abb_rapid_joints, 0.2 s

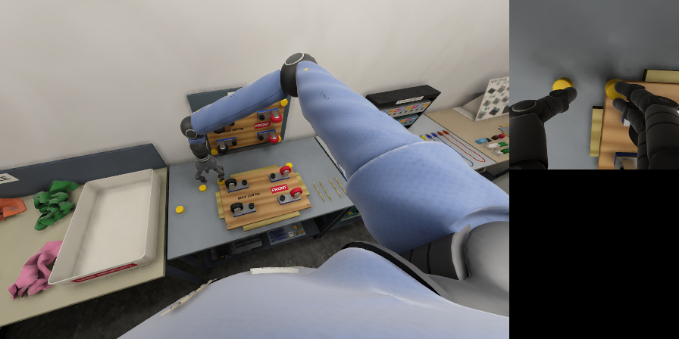R joints 88 7 -116 91 -65 -3 -99, 709 99 68, 1 -1 -100, 5 -100 1, 60, tips 0 -39 177, 15 43 181, -15 43 181. Torso joints 847. Camera 133 -19 855, 59 -13 -79, -22 -98 0
MoveAbsJ [88.2,7.1,-116.1,90.7,-64.5,-2.8,-99.5], vmax, fine, tool0;
g_MoveTo 59.7;
Set_thumb [0.0,-39.3,176.8];
Set_index [15.2,42.5,180.8];
Set_middle [-15.2,43.3,180.8];
Set_torso [847.3];

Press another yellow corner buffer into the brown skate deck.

MoveAbsJ [87.9,4.6,-114.9,89.5,-64.9,-2.6,-98.2], vmax, fine, tool0;
g_MoveTo 58.2;
Set_thumb [0.0,-39.7,176.8];
Set_index [15.2,39.5,178.8];
Set_middle [-15.2,39.3,178.8];
